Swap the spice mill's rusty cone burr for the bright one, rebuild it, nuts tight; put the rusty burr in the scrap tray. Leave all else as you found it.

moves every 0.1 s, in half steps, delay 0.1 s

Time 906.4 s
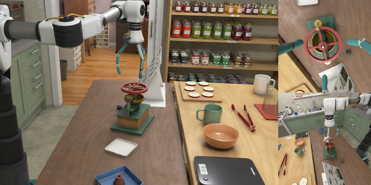C522 R494607589501600500452500588111t500440699i555532699m446531699e434549521

R463496574498474500500t500513500i489494500m511494500
R459498583500470500500t500512500i489494500m510494500
R456500589500466500500t500512500i490494500m510494500
R456500589500464500500t500512500i490494500m510494500
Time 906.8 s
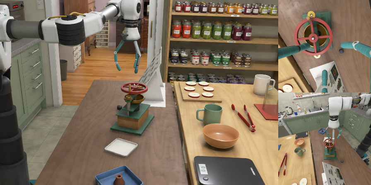C522 R488607601500600500440500580079t500457699i541524699m460523699e435549529

R458510587500460500500t500512500i490494500m510494500
R459522583500460500500t500511500i490494500m510494500e503504553
R463538574500458500500t500504500i490494500m510494500e502512549
R467552565500458500500t500504500i496497500m504497500
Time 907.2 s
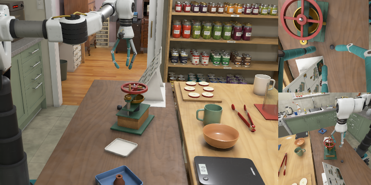C522 R481609615500600499423501564049t500472699i529517699m473516700e435550538

R471566555500458500500i496498500m504498500
R475576546500458500500t500504499i495497499m505497499
R479584537502458500500t500500501i499500500m501500500
R484588530502458500500t500503500i496498499m504498499
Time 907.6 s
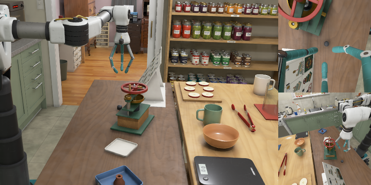C522 R476622625500600499408500540036t500475699i522513699m479512699e435557543

R487592523502460500500t500499501i500500501m499501501
R490592519500462500500t500499500
R491594516500464500500
R493596514500464500500m499500500e491544514
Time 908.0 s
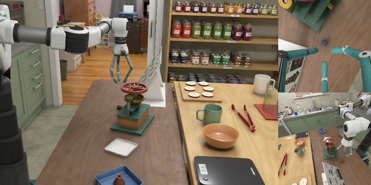C522 R475638628500600500402500518038t500475700i522513700m479513700e434565546

R493594508500468500500e493538514
R495588505500472498500e492536512
R495576503502480498500e491540506
R495562503502484498500e493532508
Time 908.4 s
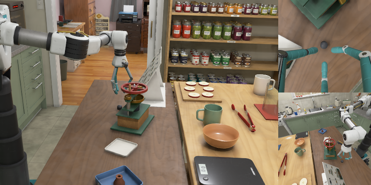C522 R474654629500600499400500501038t500475700i522513700m478512700e433571548

R497546503e493526504
R498532502500494500500
hold
R498506502
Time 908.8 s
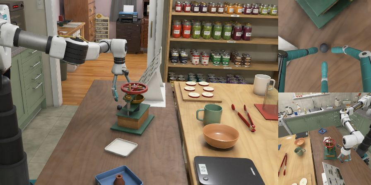C522 R474661630500600500400500496038t500475700i522513700m478512700e432575549

hold
hold
hold
R498512500
R498526500
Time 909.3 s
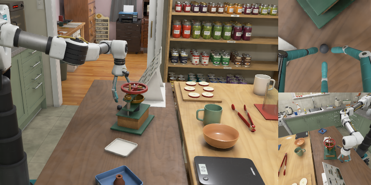C522 R474661630500600500400500496038t500475700i522513700m478512700e431575549

R498546500
R500554500t500503500i497498500m503499500
R498550500t500505500i495497500m505497500
R498538502t500505500i495497500
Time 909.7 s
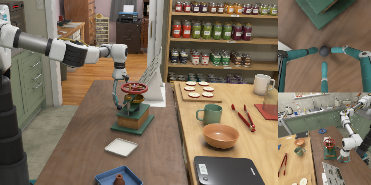C522 R474669629500600500400500496034t500476700i520512700m480512700e430580551

R498520502t500505500i496497500m505497500
Rt500505499i494496498m506497498
Rt500509497i488493496m512493496
Rt500511496i485492494m514492494
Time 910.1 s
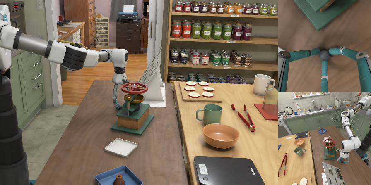C522 R475673629500600500400500496023t500482699i515509699m484509699e429581551

hold
Rt500509497i487493495
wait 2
R497484503
R497466503
R498432500500498500500
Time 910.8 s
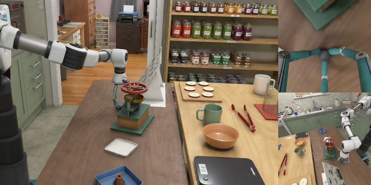C522 R474672629500600500400500496023t500482699i515509699m484509699e430580551

R498402498500492500500e516450480
R501374496500484500500t500510497i485492494m514492495e520432479
R503356493500476500500t500512496i483491493m517491494e520422479
R505348487500470500500t500513496i481490493m519490493e517422476
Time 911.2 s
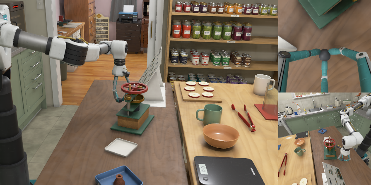C522 R475656629500600500400500490023t500482699i515509699m484509699e433570547

R507348478498464500500t500514495i481489492m520490492e515418476
R513354466498462500500
R519358455498460500500
R528370439500458500500
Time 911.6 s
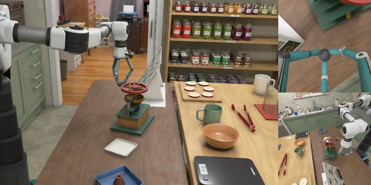C522 R477628623501600500405501467022t500483698i515509699m485509699e435557541

R536382420500458502500
R546406400500458502500
R553430386498460500500e494464434
R555456379498464500500e493478432
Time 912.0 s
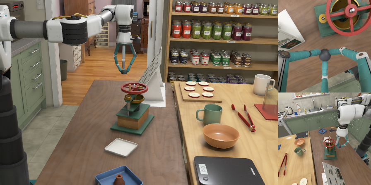C522 R484612611500600501415500448022t500483698i515509699m485509699e435549531

R554478382498470500500
R546498400500476500500
R536512422500484500500
R520522453498490500500
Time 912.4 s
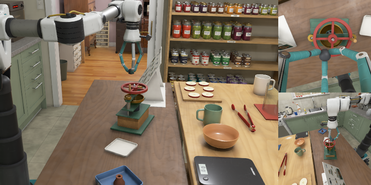C522 R493609591500600500425500434022t500483698i515509699m485509699e434548520

R509526477498494498500
R501520494
Rt500512496i480489491
hold
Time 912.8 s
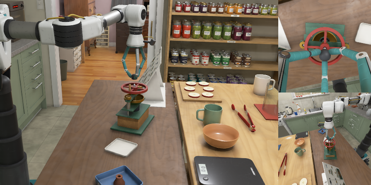C522 R495613586500600500428500431022t500483698i515509699m485509699e433550519

R497498503500500500500
hold
hold
R497506503
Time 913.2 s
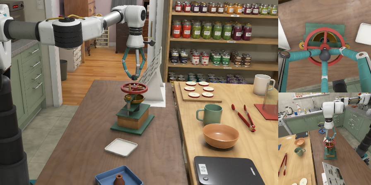C522 R495613586500600500428500431022t500483698i515509699m484509699e433550519

R497516503e500502498
R496526501
R496528501
R497524503
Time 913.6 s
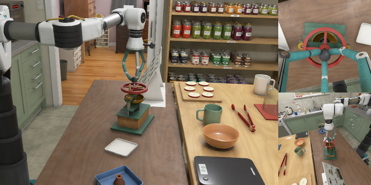C522 R495617586500600500428500431022t500483698i515509699m484509699e433551519

R497522503
R498518502
R498514500
hold
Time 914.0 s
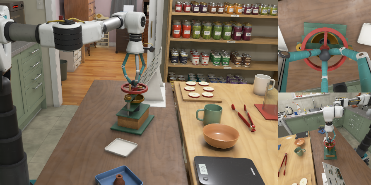C522 R495621586500600500428500431022t500483698i515509699m484509699e433553519

hold
R497500503
hold
hold
R497500503500546500500
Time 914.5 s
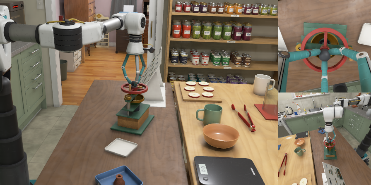C522 R495621586500600500427500432022t500482698i515508698m485509698e433553518

R497500503500594500500
R496500501500632500500t500513496i479491492
R496500501500644500500e500502500
R497500503500648500500i478494493m518487493
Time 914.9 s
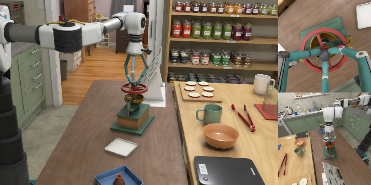C522 R495621586500600500401500487022t500483698i516506698m486510698e433555518

R497498503500648500500
R497500503500648500500
R497500503500646500500i477495492
R497500503500646500500e500508502
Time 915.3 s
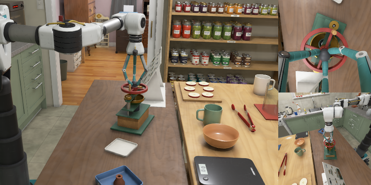C522 R495621586500600500433500574022t500483698i515507698m486510699e433556518

R497500503500648500500i477495492m518486492
R497500503500648500500
R498500502500648500500e500506502
R498500502500648500500
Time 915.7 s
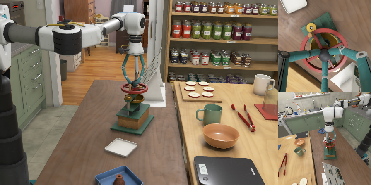C522 R495621586500600500502500600022t500483698i515507698m485510699e433557518

R498500502498648500500
R498500502500648500500i478495492m518486492e500506502
R498500502500646500500
R498498500500646500500
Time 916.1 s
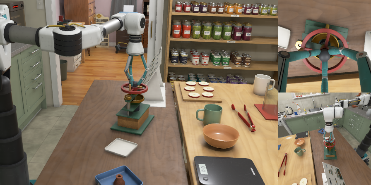C522 R495621587500600500583500555022t500483698i514508698m484509699e433557519

R498500500500648500500
R498500500500648500500e500510502
R498500500500648500500
R498498500500648500500
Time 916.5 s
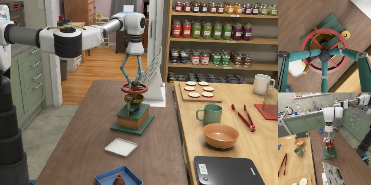C522 R495621587500600500599500483022t500483698i514508698m484509699e433559519

R498498500500648500500
R496500499500648500500i479495493e500508502
R496500499500646500500
R496500499500646500500
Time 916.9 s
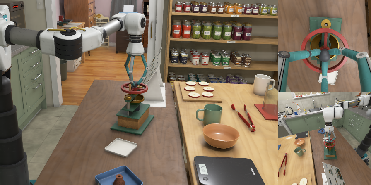C522 R495621587500600500552500414022t500483698i514508698m484509699e433561519

R496500499500640500500t500509497i484496495m515489494
R494498501500602500500t500503499i494499498m505496498
R494498501500558500500t500499500i500501500m499500500
Rt500499500i501501500m499501500
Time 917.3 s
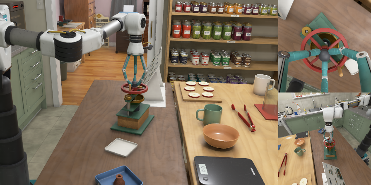C522 R495621586500600500490500401024t500481698i516508698m484510699e433563520

Rt500499500i501502500m498501500
Rt500498500i501502500m498501500
Rm498501500
hold
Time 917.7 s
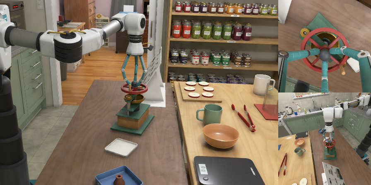C522 R495622586500600500487500401030t500479698i518510699m481511699e433563520

Rt500501500
R498496502500474500500t500501500
R498496502500430500500e502486500
R497496503500388500500
R496496501500364498500i501500500m499500500
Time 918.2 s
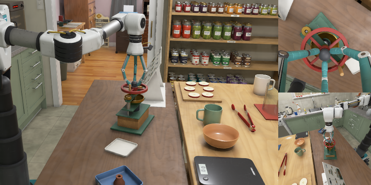C522 R495621586500600500519500402029t500479698i518511699m481511699e433562520

R496498501500354498500t500498500i502501500m499501500
R498498502500352500500t500497501e500488498
R498498502500352500500m499501501
R498496502500352500500i501501501
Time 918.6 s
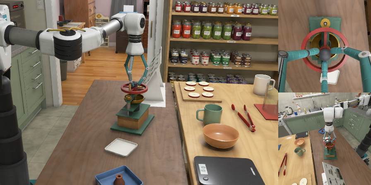C522 R495621586500600500581500441033t500477699i520511699m480512699e433560519

R496498501500352500500e502490500
R498496500500352500500t500499500
R498496502500352500500
R497498503500352500500e502488502
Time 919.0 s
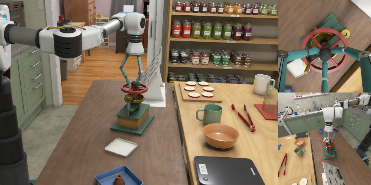C522 R495621586500600500597500523035t500476699i521512700m479512700e433558519

R497498503500352500500
R496498501500352500500
R496498501500352500500
R498498502500352500500e500494502
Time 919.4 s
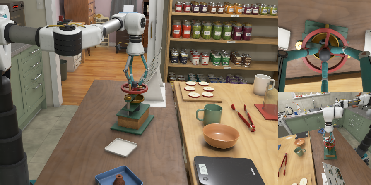C522 R495621586500600500536500593036t500476699i521512700m479512700e433557518

R498498502500352498500
R497496503500352498500
R497496503500352500500e500490500
R497496503500352500500
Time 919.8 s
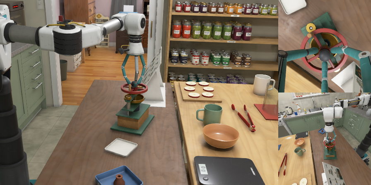C522 R495621586500600500462500592036t500476699i521512700m479512700e433556518

R498498502500352500500
R497500503500352500500
R496498501500352500500t500504500i496497500m505497500e500496500
R496498501500352498500
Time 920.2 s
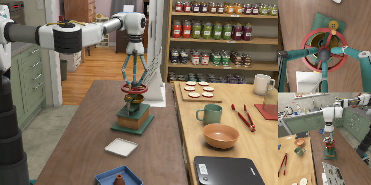C522 R495621586500600500405500531035t500476699i521512700m479512700e433555518

R498496500500352498500t500504500i496497500m505497500
R498498502500352500500t500501500i499500500m501499500e500492502
R498498502500380500500t500505498i493496497m509495497
R498498502500428500500t500511496i485491494m516491493
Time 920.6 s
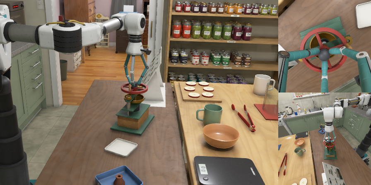C522 R495621586500600500414500448026t500480699i516510700m483509700e433554518

R497496503500496500500t500515495i480488492m521489491
R497496503500564498500
R497496503500612498500i481490493
R497496503500638498500t500511497i483493494m516490494e500502500
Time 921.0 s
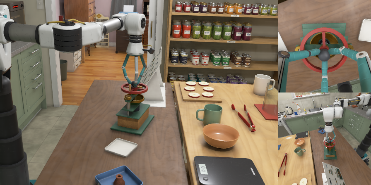C522 R495622586500600500414500450022t500482698i516507699m486509699e433554518

R496496501500646500500t500508498i486495496m512491496
R498496500500648500500t500510497i484494494m514490494
R498496500500648500500t500509497i485494495m514491494
R498496502500648500500e501504504
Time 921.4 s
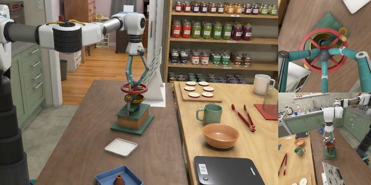C522 R495622586500600500405500531023t500482698i515508699m485509699e433555518

R498496500500648500500t500511497i483493494m517490493
R498496500500648500500i482492494m518489493
R496496501500648500500t500513496i480491492m519487492
R496496501500648500500e500508502
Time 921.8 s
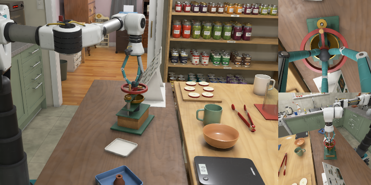C522 R495622586500600500462500592022t500482698i515509699m485509699e433556518

R496496501500648500500
R498496500500648500500
R498496500500648500500e500502502
R498496500498648500500
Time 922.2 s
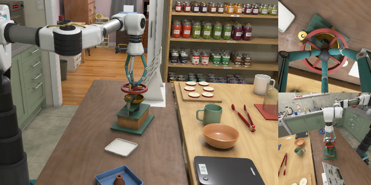C522 R495622586500600500545500589022t500483698i515509699m485509699e433558518

R496496501498648500500
R496496501500650500500
R496496501500650500500
R496496499500648500500i479492492e500506502
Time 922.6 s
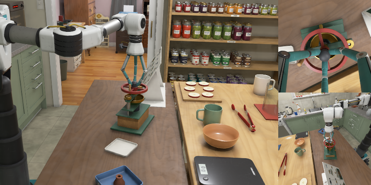C522 R495622586500600500599500512022t500483698i515509699m485509699e433559519

R496496501500648500500
R496496501500648500500
R496496501500648500500
R496496501498648500500e499510506
